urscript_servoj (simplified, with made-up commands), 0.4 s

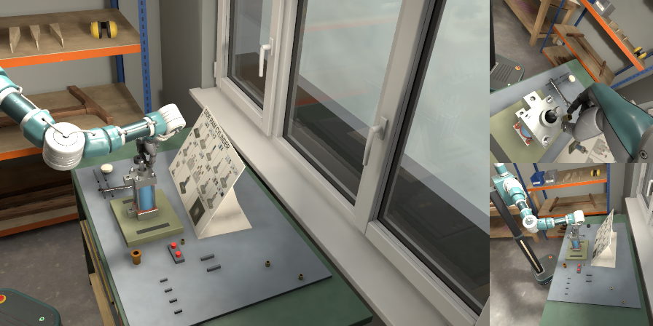R joints -16 62 24 75 99 -92 -95, 342 -517 1008, 0 0 -100, 32 95 0, 7, tips 16 30 125, 16 60 125, 7 45 70, -10 41 63, -21 40 56. Torso joints 873. Base. Camera -777 -1297 1920, 77 30 -56, 40 -91 6
servoj([-0.2747, 1.0872, 0.4113, 1.3144, 1.7357, -1.6025, -1.6538])
rq_move(236)
set_thumb([0.016, 0.030, 0.125])
set_index([0.016, 0.060, 0.125])
set_middle([0.007, 0.045, 0.070])
set_ring([-0.010, 0.041, 0.063])
set_little([-0.021, 0.040, 0.056])
set_torso([0.873])
set_base([0.000, 0.000, 0.0000])

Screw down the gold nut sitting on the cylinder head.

servoj([-0.2724, 1.0868, 0.4085, 1.3111, 1.7351, -1.6018, -1.6562])
rq_move(255)
set_thumb([0.003, 0.036, 0.125])
set_index([0.028, 0.054, 0.125])
set_ring([-0.010, 0.041, 0.062])
set_base([0.000, 0.000, 0.0001])
